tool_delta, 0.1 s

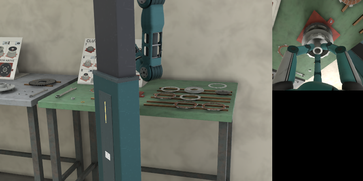R -67 443 1931, 0 100 0, -16 0 -99, 21, tips 0 -19 151, 16 9 152, -16 10 151. Base. Camera 1404, -1 26 96, 100 3 0

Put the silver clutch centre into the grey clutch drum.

R501500501497497500485t500512494i483489490m516488490 B500500500
